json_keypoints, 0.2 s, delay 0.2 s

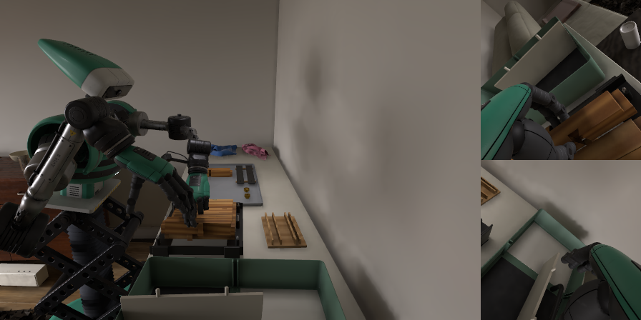R 401 -524 297, -1 0 -100, 100 -2 -1, 96, tips 15 -12 123, 21 106 124, 4 106 125, -13 107 122, -28 104 102. L 433 -280 134, 3 -1 -100, 7 100 0, 24, tips 15 -27 124, 24 -66 125, 6 -66 125, -10 -42 56, -22 -41 51. Base. Camera 541 -1058 566, 4 95 -30, 100 -4 0
{"right": {"points": [401.2, -523.8, 416.9, 342.6, -522.8, 297.2, 458.5, -524.6, 296.6], "thumb": [15.0, -12.1, 123.0], "index": [21.1, 105.7, 124.2], "middle": [4.0, 106.3, 125.3], "ring": [-12.5, 106.7, 121.6], "little": [-28.1, 104.4, 102.2]}, "left": {"points": [428.9, -278.7, 253.5, 434.3, -257.5, 133.4, 431.3, -301.5, 133.6], "thumb": [15.3, -26.8, 124.1], "index": [24.0, -66.0, 125.2], "middle": [6.1, -66.0, 125.4], "ring": [-9.8, -42.1, 56.0], "little": [-21.9, -41.5, 50.8]}, "base": [0.0, 0.0, 0.000]}

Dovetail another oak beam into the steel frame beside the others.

{"right": {"points": [401.1, -523.6, 417.0, 342.5, -522.6, 297.4, 458.4, -524.4, 296.7], "thumb": [14.9, -12.0, 123.1], "index": [21.1, 105.6, 124.3], "ring": [-12.6, 106.7, 121.6]}, "left": {"points": [429.2, -278.0, 244.1, 434.3, -264.2, 124.1, 432.3, -293.5, 124.2], "thumb": [17.9, -53.4, 114.4], "index": [21.5, -52.1, 120.3], "middle": [5.4, -51.1, 119.3], "ring": [-9.9, -41.4, 56.3], "little": [-21.3, -41.0, 51.2]}, "base": [-0.1, 0.1, 0.000]}
